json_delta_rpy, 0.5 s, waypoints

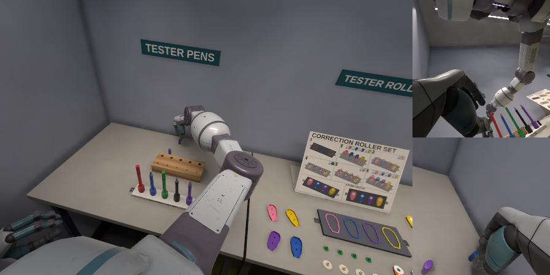R 956 3 904, 6 6 -100, 76 65 8, 13, tips 21 35 153, 23 82 155, 9 54 93. L 293 177 966, 78 -57 -26, -21 15 -96, 30, tips 22 -33 154, 30 -83 155, 6 -84 154. Base. Camera 74 -304 1598, 79 13 -60, 23 -97 8

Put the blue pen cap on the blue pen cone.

{"right": {"position": {"x": 0.5, "y": -0.4, "z": -33.0}, "rotation": {"roll": 0.0, "pitch": -0.2, "yaw": -0.1}, "thumb": {"thumb_x": 0.1, "thumb_y": -0.5, "thumb_z": 0.0}, "index": {"index_x": -0.1, "index_y": -0.8, "index_z": 0.1}, "middle": {"middle_x": -0.3, "middle_y": -0.6, "middle_z": -0.5}}, "left": {"position": {"x": 0.0, "y": -0.1, "z": 0.0}, "thumb": {"thumb_x": 0.1, "thumb_y": 0.0, "thumb_z": 0.0}, "index": {"index_x": 0.0, "index_y": -0.3, "index_z": -0.3}, "middle": {"middle_x": -0.5, "middle_y": 0.0, "middle_z": 0.0}}, "base": {"forward": 0.0, "left": -0.1, "turn_left": 0.0}}
